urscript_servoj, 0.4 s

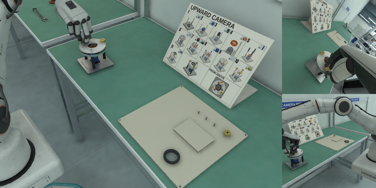R joints -48 50 56 -69 121 90, 570 401 120, 0 0 -100, 17 -99 0, 13, tips 19 49 176, 33 83 178, 8 84 178, -15 61 79, -31 59 72. Torso joints 503. Camera 101 -565 720, 48 56 -68, 76 -65 0
servoj([-0.8455, 0.8809, 0.9766, -1.2100, 2.1051, 1.5675])
rq_move(230)
set_thumb([0.019, 0.049, 0.176])
set_index([0.033, 0.083, 0.178])
set_middle([0.008, 0.084, 0.178])
set_ring([-0.015, 0.061, 0.079])
set_little([-0.031, 0.059, 0.072])
set_torso([0.503])

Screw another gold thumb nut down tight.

servoj([-0.8149, 1.0140, 0.7457, -1.3230, 2.4213, 1.5265])
rq_move(254)
set_thumb([0.026, 0.088, 0.160])
set_index([0.030, 0.065, 0.170])
set_middle([0.008, 0.066, 0.169])
set_ring([-0.014, 0.061, 0.080])
set_little([-0.030, 0.059, 0.073])
